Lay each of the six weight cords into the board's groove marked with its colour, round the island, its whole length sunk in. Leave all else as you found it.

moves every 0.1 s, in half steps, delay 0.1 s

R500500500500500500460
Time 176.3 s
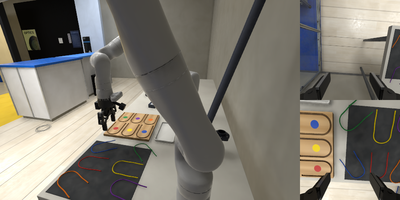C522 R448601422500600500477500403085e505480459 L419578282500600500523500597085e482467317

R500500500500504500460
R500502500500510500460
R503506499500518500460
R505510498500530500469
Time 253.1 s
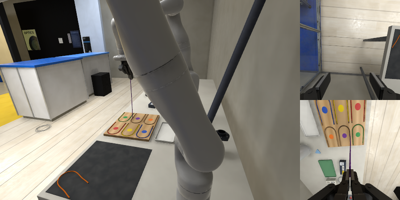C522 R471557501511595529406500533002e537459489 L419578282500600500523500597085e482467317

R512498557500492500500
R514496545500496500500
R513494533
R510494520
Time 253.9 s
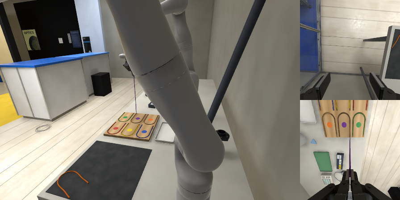C522 R475556515508595530404500527002e544458491 L419578282500600500523500597085e482467317

hold
hold
hold
hold
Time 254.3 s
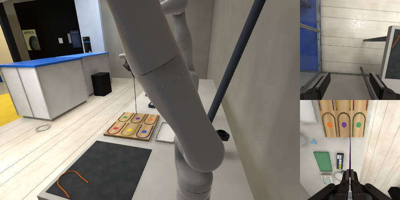C522 R475556515509595530404500527002e544458491 L419578282500600500523500597085e482467317

hold
hold
hold
hold
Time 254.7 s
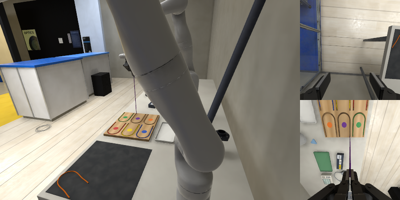C522 R475556515509595530404500527002e544458491 L419578282500600500523500597085e482467317

hold
hold
hold
hold
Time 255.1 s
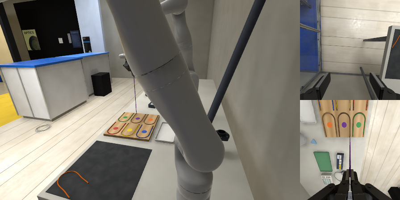C522 R475556515509595530404500527002e544458491 L419578282500600500523500597085e482467317

hold
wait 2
R498498490
R496496480
R492498472
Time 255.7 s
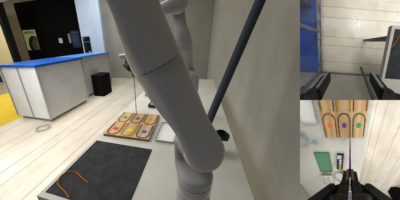C522 R475555513508595530404500527002e544458491 L419578282500600500523500597085e482467317

R491504469
R490512466
R490520466
R491532464
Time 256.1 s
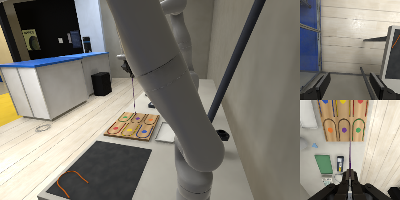C522 R473557506509595530404500528002e542458490 L419578282500600500523500597085e482467317

R489540459497500501500
R487550454495500502500
R487554449
R486556447495500502500
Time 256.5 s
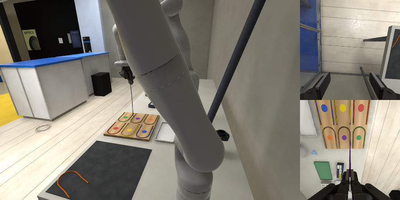C522 R470567497509596528404500528002e536460489 L419578282500600500523500597085e482467317

R487556445492498503500
R491558445489498504500
R500558445488500506500
R520558450487500505500
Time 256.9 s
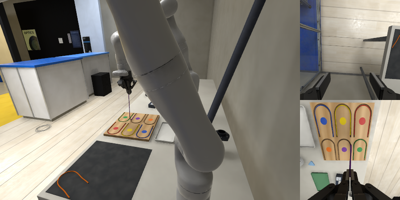C522 R468580485507597523404500527002e529462486 L419578282500600500523500597085e482467317

R536556457487500505500
R549556472487500505500
R555556491487500505500
R557556512487500505500
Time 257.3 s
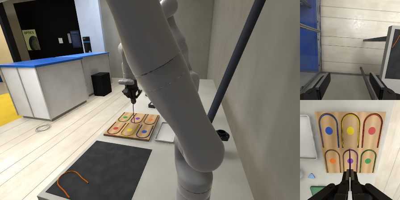C522 R476593477504599514404500527002e528462486 L419578282500600500523500597085e482467317

R552556530488500503500
R540556546488500503500
R525556554489500504500
R517556557492500503500
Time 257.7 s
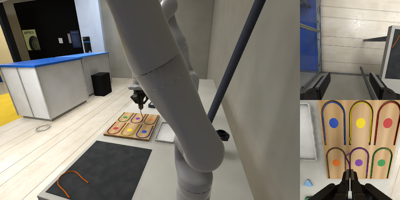C522 R486606484502600505404500527002e530462491 L419578282500600500523500597085e482467317

R515556556493500501500
R515554552495500502500
R513550546
R510540538499500502500
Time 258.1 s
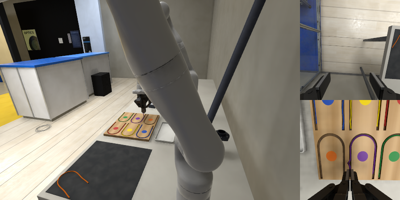C522 R489618496501600500404500527002e522466500 L419578282500600500523500597085e482467317

R508532528
R505522518
R504514511
hold
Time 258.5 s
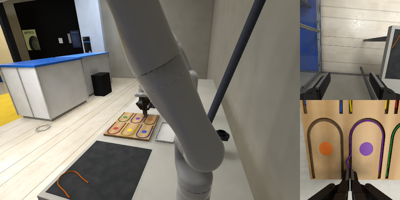C522 R491625501500600500404500527002e516470505 L419578282500600500523500597085e482467317

hold
hold
hold
R500500504
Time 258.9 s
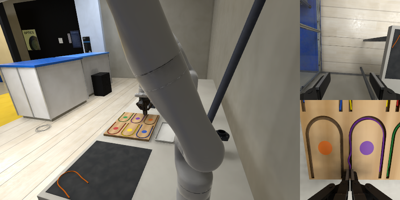C522 R491625502500600500404500527002e515470505 L419578282500600500523500597085e482467317

hold
R501500503
hold
hold
R500500500500500500510
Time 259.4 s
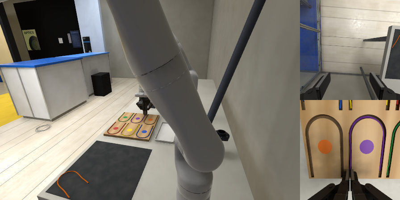C522 R491625502500600500404500527002e515470506 L419578282500600500523500597085e482467317

R499500502500500500506
hold
hold
R501500498
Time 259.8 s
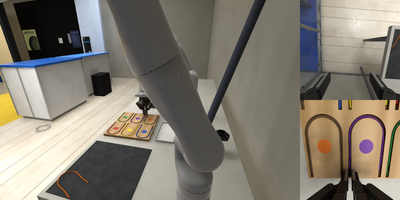C522 R491625503500600500404500527006e515470506 L419578282500600500523500597085e482467317

hold
hold
hold
R500488500500500500510
R500474500
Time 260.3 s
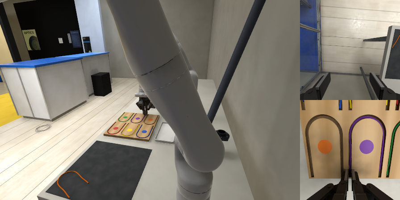C522 R491625502500600500404500527006e515470506 L419578282500600500523500597085e482467317

R495458491500504500500
R492452476500510500500
R481458456500518500500
R476470435500526500500
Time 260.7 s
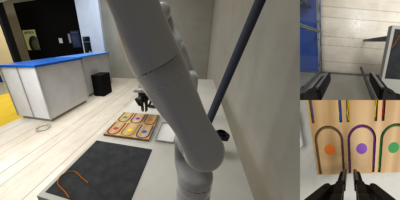C522 R490615499500600500405500532016e524465503 L419578282500600500523500597085e482467317

R472484424501530498500
R470496424500530500500
R472502424500530500500e479508443
R471502422500530500500e480508435
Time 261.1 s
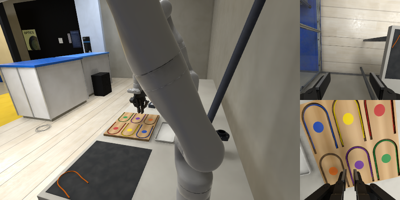C522 R484612483500600500415500553016e523464493 L419578282500600500523500597085e482467317

R469500416500532500500e481510438
R467500416500532500500e484512441
R468500414500532500500e484514441
R467500413500534500500e485516439
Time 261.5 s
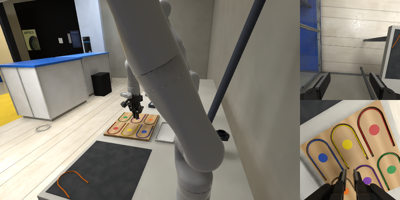C522 R477612464500600500431500572016e519467479 L419578282500600500523500597085e482467317

R466500408500536500500
R465500407499536502500
R464502405499536502500
R463502402500538500500
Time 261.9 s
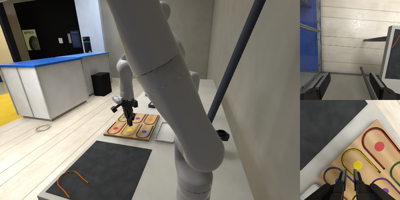C522 R469612444500600500453500588016e516471465 L419578282500600500523500597085e482467317

R464500400500540500500
R462500399500540500500
R461500397500540500500
R461502397500540500500
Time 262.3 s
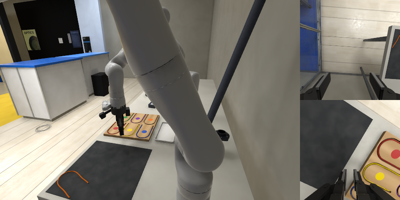C522 R460612422501600500482500598016e513478450 L419578282500600500523500597085e482467317

R460504394499540502500
R461508397499540502500
R461510397500540500500
R462514399500540500500
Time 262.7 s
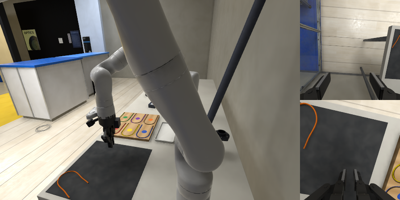C522 R452613399500600500514500599016e510490435 L419578282500600500523500597085e482467317

R466516406500536500500
R469516416499532502500
R469514425499530502500
R471514431499528502500
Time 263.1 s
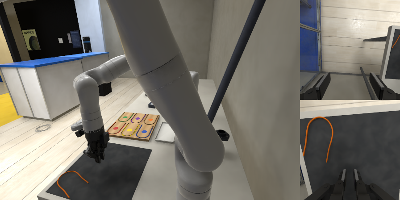C522 R445616379500600500540500592016e505506422 L419578282500600500523500597085e482467317

R476514440500524500500
R478514445500522500500
R481512457499518502500
R485510471497512501500
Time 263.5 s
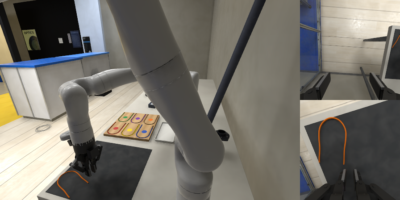C522 R440619365500600501556499583016e500524415 L419578282500600500523500597085e482467317

R490506484
R494502495500502500500
hold
hold
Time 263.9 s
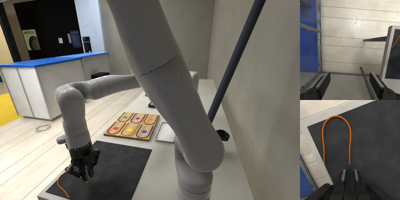C522 R438620362500600500559500580016e497533414 L419578282500600500523500597085e482467317

hold
hold
R490506506
R481514513500502500500
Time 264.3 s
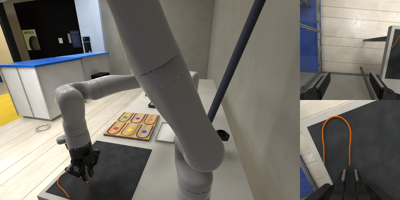C522 R438620363500600500559500581016e497533414 L419578282500600500523500597085e482467317

R480530515
R490538506
R497532501
R497520501
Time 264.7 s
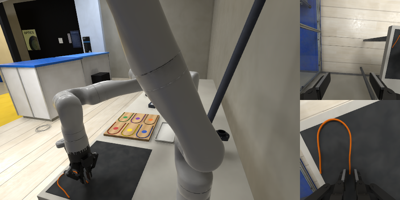C522 R435627365500600501560499580016e494538415 L419578282500600500523500597085e482467317

hold
hold
R500504500500500500484
hold
hold
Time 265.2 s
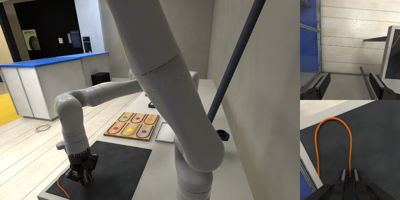C522 R434628365500600500560500580015e494538415 L419578282500600500523500597085e482467317

hold
R502504501500500500500
hold
hold
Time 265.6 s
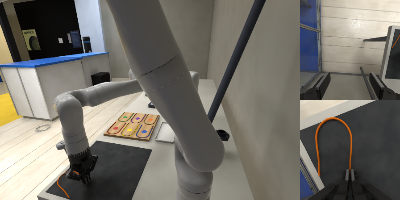C522 R434628365500600500560500580002e494538415 L419578282500600500523500597085e482467317

R502494501
R502478501500500500500
R500438500495500502500
R498398499489500504500
